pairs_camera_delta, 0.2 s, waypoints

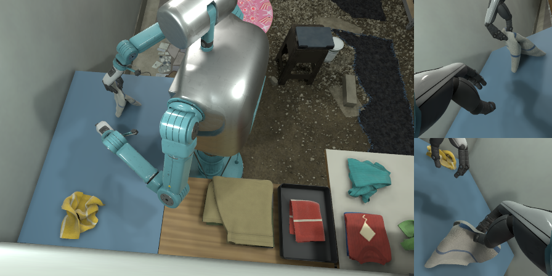R -432 -226 1251, -7 43 90, -86 43 -28, 4, tips 14 30 124, 21 48 125, 6 50 126. L -434 -16 1168, -17 26 95, 70 71 -7, 46, tips 15 -16 124, 21 -78 125, 4 -78 125. Base. Camera 1213, 2 -40 -92

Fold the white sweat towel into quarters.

R: position x=-12 y=-3 z=-23 rotation rx=-1.1 ry=-1.3 rz=+2.7 grip=-4 thumb thumb_x=+5 thumb_y=+33 thumb_z=-13 index index_x=-3 index_y=-21 index_z=-11 middle middle_x=-1 middle_y=-11 middle_z=-7 | L: position x=+0 y=+0 z=+0 grip=-1 thumb thumb_x=+0 thumb_y=+0 thumb_z=+0 index index_x=+0 index_y=+0 index_z=+0 middle middle_x=+0 middle_y=-1 middle_z=+0 | base forward=+0 left=+0 turn_left=+0.0
